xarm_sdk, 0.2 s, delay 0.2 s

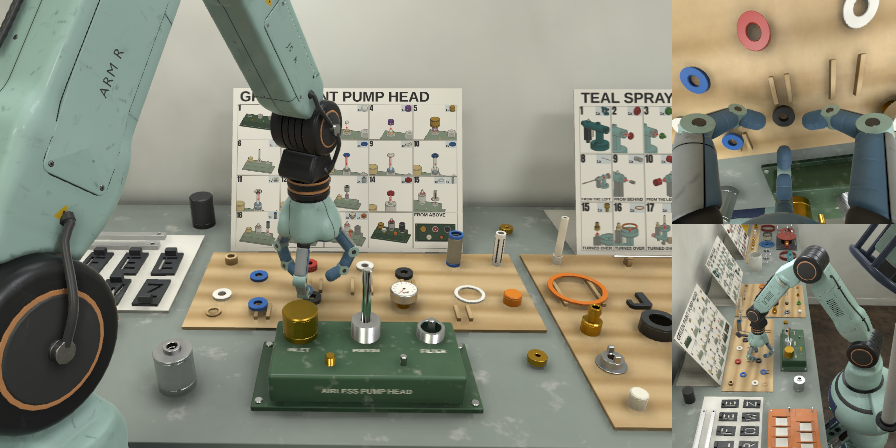R 393 -187 31, 1 0 -100, -63 -77 0, 44, tips 0 -30 132, 26 15 132, -26 15 132. Base. Camera -334 -246 501, 89 3 -45, 3 -100 0
arm.set_servo_cartesian([392.6, -186.7, 31.0, 180.0, -0.4, -39.3])
arm.set_gripper_position(265)
arm.move_thumb(0.0, -30.1, 132.1)
arm.move_index(26.1, 15.0, 132.1)
arm.move_middle(-26.1, 15.3, 132.3)
base.move(0.0, 0.0, 0.0)

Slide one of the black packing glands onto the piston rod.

arm.set_servo_cartesian([392.0, -187.6, 13.4, 180.0, -0.4, -39.3])
arm.set_gripper_position(216)
arm.move_thumb(0.0, -25.4, 132.1)
arm.move_index(22.1, 13.0, 132.1)
arm.move_middle(-22.1, 13.3, 132.3)
base.move(0.1, 0.1, 0.0)
